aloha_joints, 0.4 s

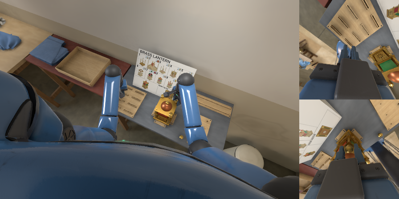R joints -21 14 92 0 -106 69, 488 -54 192, -1 0 -100, -74 -68 0, 31. L joints 13 4 104 0 -108 12, 450 298 189, 0 0 -100, 42 -91 0, 13. Torso joints 823. Base. Camera 91 16 948, 43 12 -89, 26 -97 0
[0.218, 0.077, 1.812, 0.001, -1.886, 0.218, 0.14, -0.375, 0.244, 1.605, 0.004, -1.854, 1.202, 0.33, 0.823, 0.000, 0.000, 0.000]

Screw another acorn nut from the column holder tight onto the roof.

[0.218, 0.077, 1.812, 0.000, -1.886, 0.218, 0.14, -0.376, 0.248, 1.602, 0.000, -1.855, 0.306, 0.33, 0.823, 0.000, 0.000, 0.000]
